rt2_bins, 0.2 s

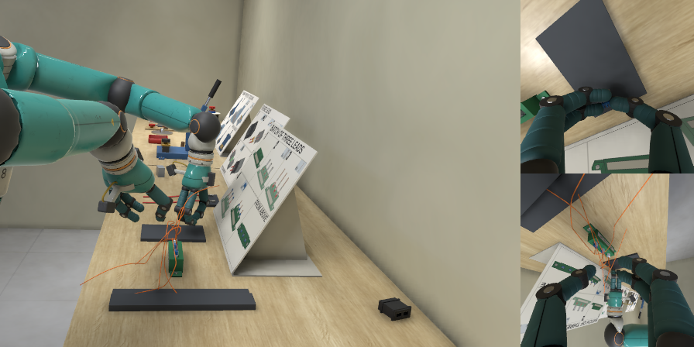R 416 -83 134, 31 56 -77, -88 47 -1, 31, tips 0 -25 146, 12 23 147, -12 23 146. L 519 165 32, -8 -2 -100, 56 83 -6, 2, tips 0 12 130, 12 -3 129, -12 -12 131. Base. Camera 420 -1020 435, 21 95 -22, 98 -19 9

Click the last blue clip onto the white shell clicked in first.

0 128 128 128 128 129 129 194 128 128 128 128 128 128 128 128 128 128 128 128 128 128 128 255 128 128 128 128 128 128 128 128 128 128 128 128
